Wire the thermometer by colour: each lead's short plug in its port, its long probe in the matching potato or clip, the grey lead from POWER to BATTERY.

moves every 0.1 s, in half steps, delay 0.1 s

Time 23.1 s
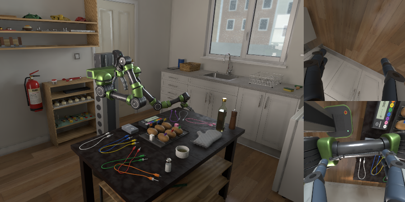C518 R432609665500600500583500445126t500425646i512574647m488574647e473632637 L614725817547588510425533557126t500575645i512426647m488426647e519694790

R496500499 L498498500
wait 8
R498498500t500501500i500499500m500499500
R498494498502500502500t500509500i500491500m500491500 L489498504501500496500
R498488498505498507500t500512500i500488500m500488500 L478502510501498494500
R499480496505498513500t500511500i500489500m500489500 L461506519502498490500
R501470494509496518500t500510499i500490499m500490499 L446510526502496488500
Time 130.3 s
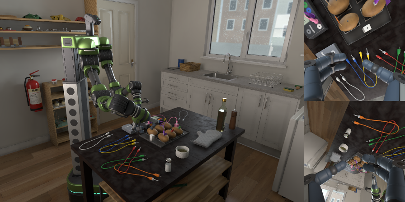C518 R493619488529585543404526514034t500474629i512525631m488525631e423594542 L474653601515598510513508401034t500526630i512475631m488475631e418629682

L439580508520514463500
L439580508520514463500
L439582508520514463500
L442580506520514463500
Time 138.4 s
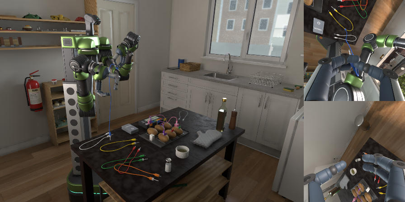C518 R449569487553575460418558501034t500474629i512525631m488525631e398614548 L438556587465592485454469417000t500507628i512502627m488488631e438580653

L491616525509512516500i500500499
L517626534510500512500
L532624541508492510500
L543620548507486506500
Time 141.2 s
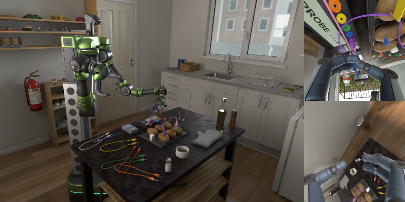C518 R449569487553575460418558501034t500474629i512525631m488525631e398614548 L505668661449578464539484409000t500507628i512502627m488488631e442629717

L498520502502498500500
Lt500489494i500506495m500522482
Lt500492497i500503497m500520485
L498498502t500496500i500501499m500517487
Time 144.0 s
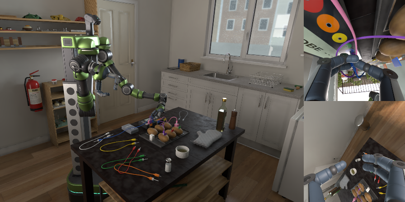C518 R449569487553575460418558501034t500474629i512525631m488525631e398614548 L505681661446573458541480411000t500507628i512501628m488487632e445628717

Lt500485489i500507496m500518490
Lt500484487i500508494m500519488
Lt500482485i500509493m500521487
hold
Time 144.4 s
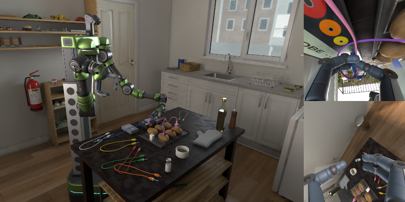C518 R449569487553575460418558501034t500474629i512525631m488525631e398614548 L505682661446573459541480411000t500506628i512502627m488487632e445627717

Li500508494
Li500509494
L499506504t500481484i500509493m500522486
L499512504
L497520504
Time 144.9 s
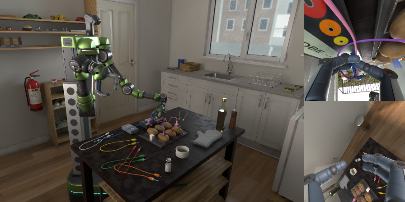C518 R449569487553575460418558501034t500474629i512525631m488525631e398614548 L505682661446573458541480411000t500506628i512503627m488487632e445627717

L497526504
L497528504
L497528504
L497524504
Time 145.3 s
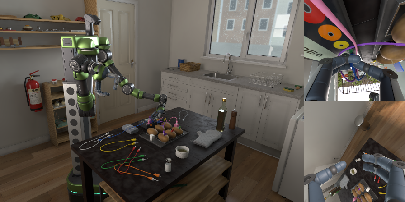C518 R449569487553575460418558501034t500474629i512525631m488525631e398614548 L505684661446573458541480411000t500506627i512504626m488487632e446626717

hold
hold
hold
R507504514 L497510504
R513508525500498502500 L498500502500500500500t500483487i500508495m500521489
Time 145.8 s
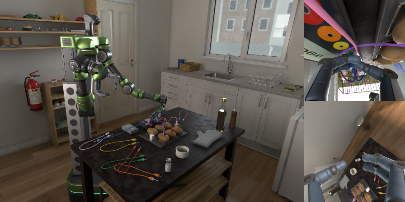C518 R449569487553575460419558501034t500474629i512525631m488525631e398614549 L505684661446573458541480411000t500506626i512504626m488486631e447626717

R525518538499496504500 L498498502t500489491i500501498m500517491
R533522550498494508500 L500496502t500498498i500493502m500509496
R545534569498492510500 L507490507t500514502i500478504m500495499
R556542585500492512500 L513482515t500521503i500474504m500488499
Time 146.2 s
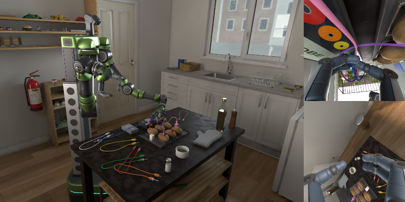C518 R453572492552576461417556499034t500474629i512525631m488525631e401617551 L505684661446573458542480411000t500506627i512502626m488486632e446627717

R566550595499490514500 L523470525t500523502i500477503m500486498
R571552600499490514500 L532460535t500512501m500490499
R571552602497488514500 L541444547t500503500m500497500
R571552602497488514500 L551428558t500498500
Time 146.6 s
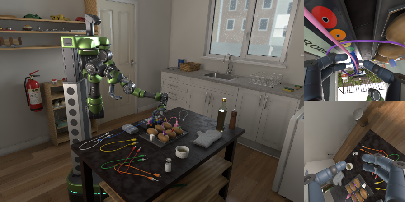C518 R464581508548580463413549494034t500474629i512525631m488525631e408623561 L509680665446573458542480411036t500528629i512477630m488474630e448625718

R569552602499488514500 L553410552498500498500
R571552600499490514500 L547398538499500496500
R571554600499490514500 L535388507498502491500i500501500
R571554600499488514500 L528384481497504487500
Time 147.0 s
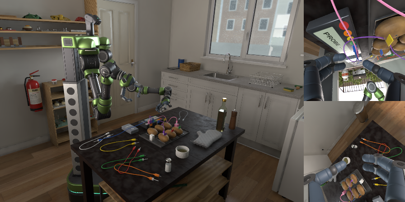C518 R476590525543583465410541487034t500474629i512525631m488525631e416629573 L518666673447573458541479411035t500526629i512474630m488474630e455620722

R569554600499488514500 L523386458493504482500
R569552600499488514500 L523388448492504478500
R571552602497490514500 L524392444492506478500
R573554603497490514500 L526390442493506476500
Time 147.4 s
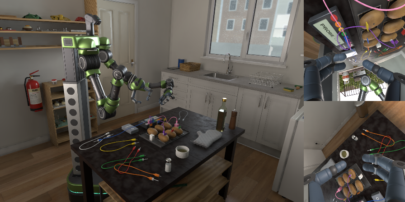C518 R489600543538586467408533481034t500474629i512525631m488525631e421633586 L524646668453577457537473411034t500526629i512475630m488475630e457617719

R573554603497488514500 L526392442493506476500
R571554600499488514500 L526392442493504476500
R571552600499488514500 L526392442492504478500
R571552600499490514500 L527392440492504478500
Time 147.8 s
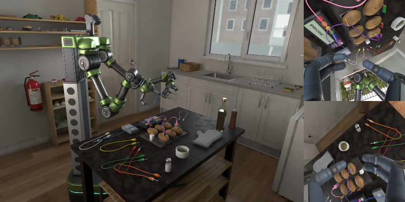C518 R502610560532589468407524474034t500474629i512525631m488525631e424635597 L529627657464582455529464411034t500526629i512475630m488475630e462611714

R571554602497490514500 L526392442493506476500
R569552600497490514500 L526392442493506476500
R561546588498490512500 L526392442493506476500
R549536571500492508500 L526392442491504476500
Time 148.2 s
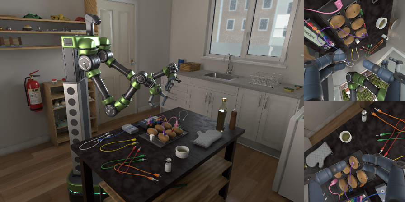C518 R515620578526591468406515468034t500474629i512525631m488525631e428635606 L534609647474584453521457412034t500526629i512475630m488475630e467601709

R528522544501494504500 L526392442491504476500
R512508521 L524392442493504476500
L525392440493504476500
L524396444493504476500
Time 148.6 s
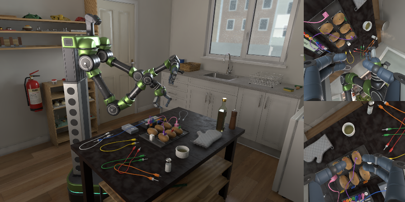C518 R521625587523592469407511465034t500474629i512525631m488525631e430635610 L540590636484585449512451414034t500526629i512475630m488475630e472589703

L521408449494504478500
L516424462495504483500
L509452477496502489500
hold
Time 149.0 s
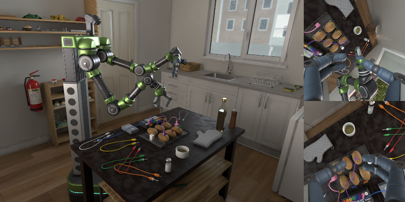C518 R521625587523592470407512465034t500474629i512525631m488525631e430635610 L545574627494585447503447415034t500526629i512475630m488475630e475576697

hold
hold
L497498504
hold
B500501496
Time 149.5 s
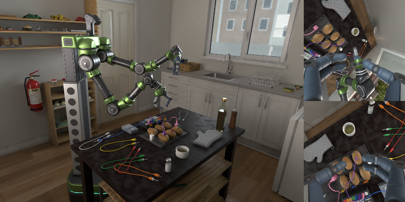C518 R521625587523592470407512465034t500474629i512525631m488525631e430635610 L545571625496584446501446416034t500526629i512475630m488475630e476574697

B501503490
B502506483
B503508477
B504510470
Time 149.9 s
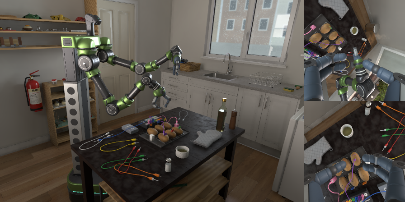C518 R518625582522592468406512469034t500474629i512525631m488525631e428635609 L544571619493584447498446416034t500526629i512475630m488475630e478574694

L497498504 B505512463
B506514457
B507516451
B507518446
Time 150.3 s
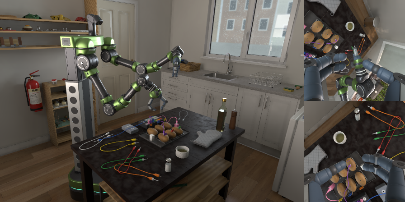C518 R510625572518592466403512479034t500474629i512525631m488525631e424635608 L539571606487584448489446416034t500526629i512475630m488475630e481574688

B508519440
B509521435
B510522431
B510523427
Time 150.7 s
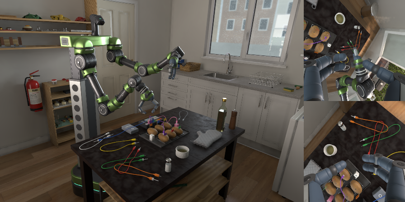C518 R493625556512592464401512497034t500474629i512525631m488525631e415635607 L528571583478584451473446420034t500526629i512475630m488475630e486574676

B511524424
B511526421
B512526419
B512527417
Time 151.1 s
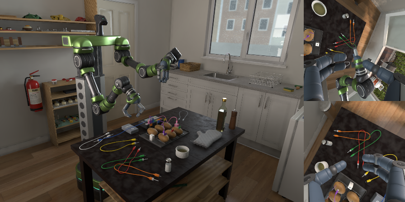C518 R468625540503592462403512520034t500474629i512525631m488525631e405635608 L508571559467584457456446428034t500526629i512475630m488475630e488574659

B512527416
B512527415
B513527415
B513527415
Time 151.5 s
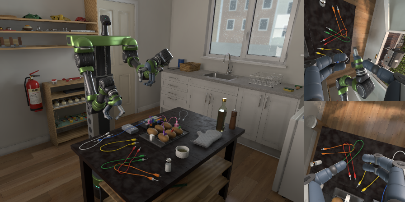C518 R437625531493592462411512544034t500474629i512525631m488525631e393635612 L481571539458584467439446442034t500526629i512475630m488475630e487574641

B512527416
B511526418
B511526421
B511525424
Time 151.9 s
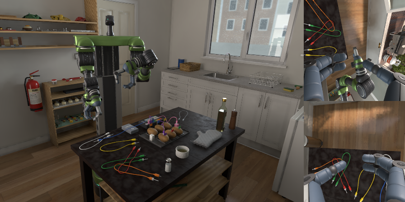C518 R405625529484592465425512565034t500474629i512525631m488525631e383635619 L450571526451584479426446459034t500526629i512475630m488475630e481574623

B510523427
B510522430
B509521435
B509520440
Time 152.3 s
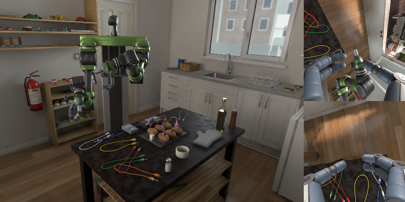C518 R378625534477592469441512580034t500474629i512525631m488525631e376635627 L421571521447584490419446476034t500526629i512475630m488475630e472574609

B508518445
B507516450
B505514456
B505512462
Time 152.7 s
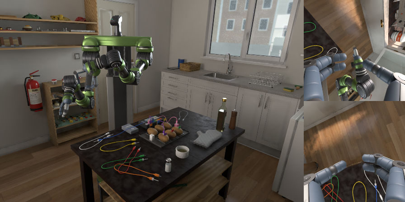C518 R359625541472592473454512588034t500474629i512525631m488525631e372635634 L400571522446584498416446489034t500526629i512475630m488475630e464574600

B504510469
B503508476
B502506482
B501503489
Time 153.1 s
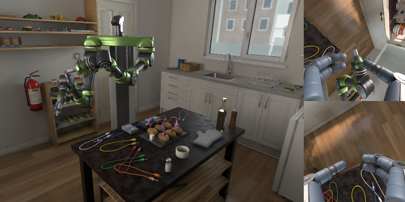C518 R349625547470592476463512592034t500474629i512525631m488525631e370635639 L388571524446584503416446497034t500526629i512475630m488475630e457574595

hold
hold
R503500505
R516514511501496504500
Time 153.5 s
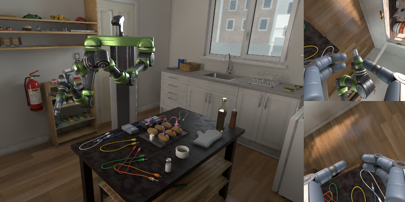C518 R348625548470592476463512592034t500474629i512525631m488525631e369635639 L386571524446584504416446497034t500526629i512475630m488475630e457574595

R534530523502492511500
R555550538505486517500
R571566549506484522500
R578576557505482524500
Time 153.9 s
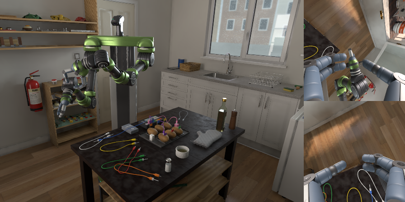C518 R354631552465591476458507590034t500474629i512525631m488525631e372637644 L386571524446584504416446497034t500526629i512475630m488475630e457574595

R580580557505480526500
R580580557505480526500
R580580555507480524500
R580580555507480524500
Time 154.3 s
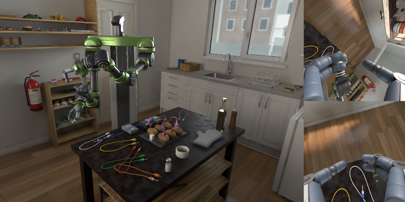C518 R368645561454585474447497585034t500474629i512525631m488525631e378643661 L387571524446584504416446497034t500526629i512475630m488475630e457574595

R580580555507480524500
R580580557505480524500
R580580557505480524500
R578580557505480526500
